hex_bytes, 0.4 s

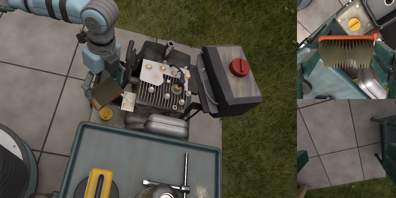R -166 611 -259, 0 100 0, 37 0 93, 120. L -1 619 321, 7 98 -19, 71 9 70, 89. Camera 1329, 19 89 42, 98 -21 0

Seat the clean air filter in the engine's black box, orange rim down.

8008008008008008000009B89578127368B84B6466
